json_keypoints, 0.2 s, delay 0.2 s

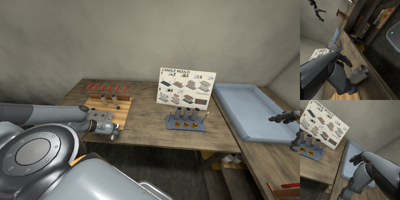R 515 -329 298, 0 -1 -100, 99 15 -1, 96, tips 17 -13 122, 29 106 123, 6 107 125, -18 107 121. L 295 391 52, 39 10 -92, -40 91 -7, 36, tips 17 -11 124, 27 -82 125, 6 -44 75, -13 -40 67. Base. Head 27 45. Camera 123 37 647, 63 32 -70, 46 -89 0
{"right": {"points": [515.0, -327.4, 417.8, 457.1, -337.2, 298.2, 571.9, -320.0, 297.5], "thumb": [16.9, -12.7, 121.9], "index": [29.1, 106.0, 123.5], "middle": [5.6, 107.1, 124.6], "ring": [-18.0, 106.9, 121.1]}, "left": {"points": [248.2, 378.5, 161.9, 283.6, 416.5, 50.1, 306.1, 365.6, 53.9], "thumb": [16.9, -10.6, 123.8], "index": [26.7, -82.1, 125.2], "middle": [5.6, -43.7, 75.0], "ring": [-13.1, -40.2, 66.8]}, "base": [0.0, 0.0, 0.000], "head": [0.473, 0.779]}

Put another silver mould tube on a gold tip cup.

{"right": {"points": [515.2, -327.4, 417.7, 457.3, -337.3, 298.1, 572.0, -320.1, 297.4], "thumb": [16.8, -12.7, 121.9], "index": [29.1, 105.9, 123.5], "middle": [5.6, 107.0, 124.6], "ring": [-18.0, 106.8, 121.1]}, "left": {"points": [248.4, 378.7, 151.8, 283.8, 416.8, 40.1, 306.3, 365.7, 43.9], "thumb": [17.0, -9.9, 123.8], "index": [26.7, -81.9, 125.2], "middle": [5.6, -43.7, 75.3], "ring": [-13.1, -40.2, 67.4]}, "base": [0.0, 0.1, 0.000]}
